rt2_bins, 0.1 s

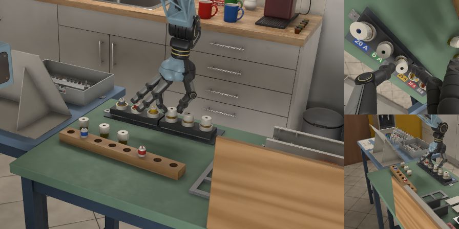R 870 -67 78, -6 6 -100, -75 65 8, 30, tips 0 -27 176, 30 121 160, 0 26 178, -30 124 158. Camera -410 -792 742, 79 45 -43, 51 -86 5

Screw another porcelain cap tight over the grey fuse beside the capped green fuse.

0 128 128 128 128 128 125 233 128 131 126 128 125 130 128 124 126 128 126 130
